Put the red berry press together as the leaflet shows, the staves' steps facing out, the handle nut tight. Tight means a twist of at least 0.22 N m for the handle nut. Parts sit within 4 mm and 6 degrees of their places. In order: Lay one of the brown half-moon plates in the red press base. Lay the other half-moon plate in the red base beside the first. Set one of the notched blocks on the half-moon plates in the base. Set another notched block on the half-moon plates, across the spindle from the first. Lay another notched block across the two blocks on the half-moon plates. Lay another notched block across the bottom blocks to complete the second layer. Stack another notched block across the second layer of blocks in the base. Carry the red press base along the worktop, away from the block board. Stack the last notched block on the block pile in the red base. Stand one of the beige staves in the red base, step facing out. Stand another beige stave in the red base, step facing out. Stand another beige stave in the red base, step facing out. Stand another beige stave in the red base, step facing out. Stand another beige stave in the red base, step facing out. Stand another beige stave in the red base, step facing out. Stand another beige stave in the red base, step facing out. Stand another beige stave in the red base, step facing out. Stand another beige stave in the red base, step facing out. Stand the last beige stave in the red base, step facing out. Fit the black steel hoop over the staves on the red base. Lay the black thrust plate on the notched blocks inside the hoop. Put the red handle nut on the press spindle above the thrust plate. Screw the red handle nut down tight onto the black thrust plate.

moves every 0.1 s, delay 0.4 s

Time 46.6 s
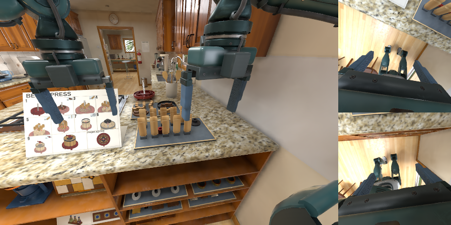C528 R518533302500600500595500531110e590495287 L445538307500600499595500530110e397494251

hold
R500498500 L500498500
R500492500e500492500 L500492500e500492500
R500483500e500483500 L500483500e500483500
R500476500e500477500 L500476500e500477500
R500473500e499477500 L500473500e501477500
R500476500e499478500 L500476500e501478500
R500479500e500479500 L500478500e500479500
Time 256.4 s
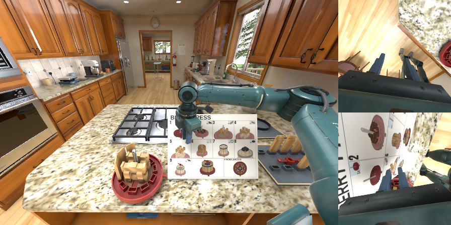C528 R518587338506600503539501408019e586533312 L367569273499600498590502544053e362540204

R566501499501507496504
R565502499501507496500
R565502499500507496500
R566502499500507497500
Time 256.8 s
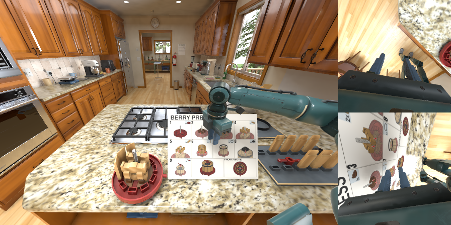C528 R546587338511599504529501404022e605537298 L367569273499600498590502544053e362540204

R566502500500506497503
R565503499500506497500
R565503499501506496500e508510474
R565503500501506496500e506510478
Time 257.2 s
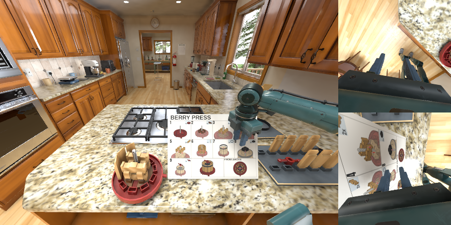C528 R578587337517599503518500402026e619544277 L367569273499600498590502544053e362540204

R564503500500505497500e504508482
R565503500500505498500e502506487
R565504500500505498500
R565505500501504497500
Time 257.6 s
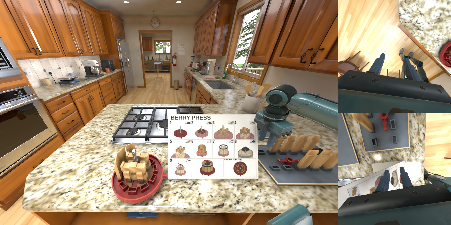C528 R603588336521598502510500401029e623547268 L367568273499600498590502544053e362540204

R563506500501503497500
R557506500
R546507501
R531508502
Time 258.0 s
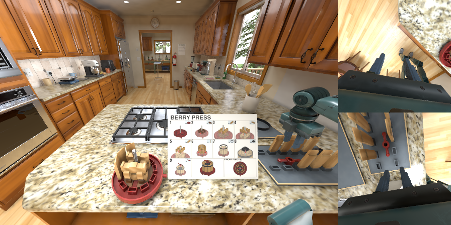C528 R634590336524597500501500400029e624550261 L367569273499600498590502544053e362540204

R516506502
R506502502
R501500501
hold
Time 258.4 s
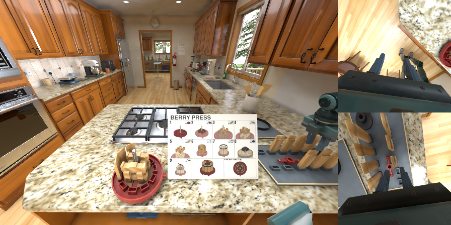C528 R654592335525597500499500400029e624549262 L367569273499600498590502544053e362540204

hold
R500506501
R499513501499501500500
R499516501
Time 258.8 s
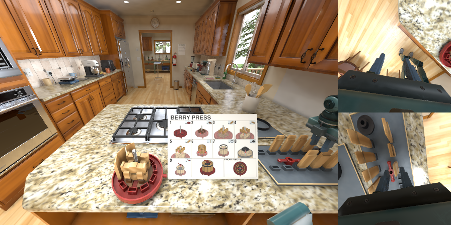C528 R659593335526597500500500400029e624549263 L367569273499600498590502544053e362540204

R500515501
R500513501
R500511500500500500471
hold
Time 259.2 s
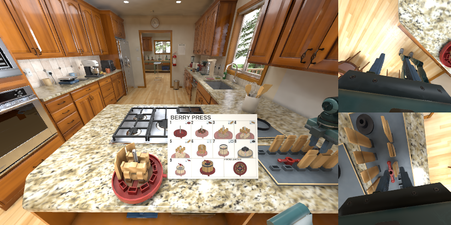C528 R659597335526597499499499400029e624549263 L367569273499600498590502544053e362540204

hold
R499500500
hold
hold
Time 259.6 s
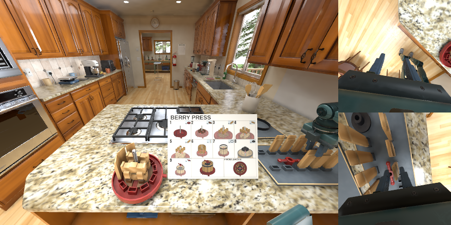C528 R659602335526596499499499400019e624549263 L367569273499600498590502544053e362540204

R500499500
R500491500
R500482500
R500477500
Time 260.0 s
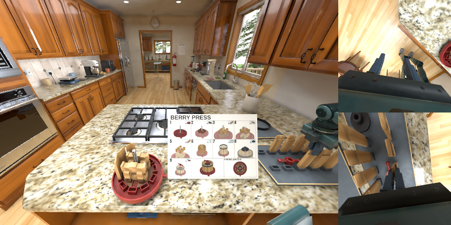C528 R659602335526596499499499400006e624549263 L367569273499600498590502544053e362540204

R497476500
R487474500
R474473500500498500500
R460472500500492500500e500504496
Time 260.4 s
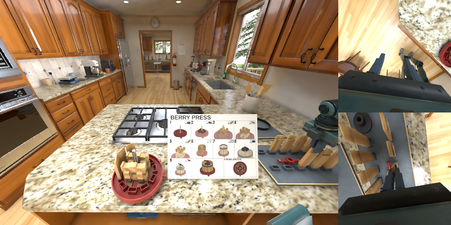C528 R659597335526597499499499400006e624549263 L367569273499600498590502544053e362540204

R449472500499485500500e501504495
R444474500500477500500e500504498
R441477500500471500500
R439479500500467500500
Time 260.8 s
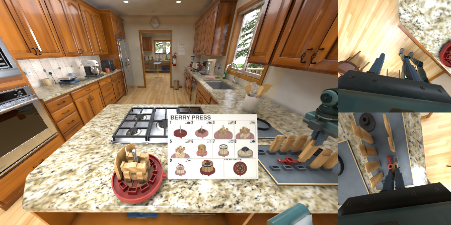C528 R651586336526597500501500400006e624548263 L367569273499600498590502544053e362540204

R438482499499464500500
R436484499500461501500
R435487498500459501500
R434489498500457501500
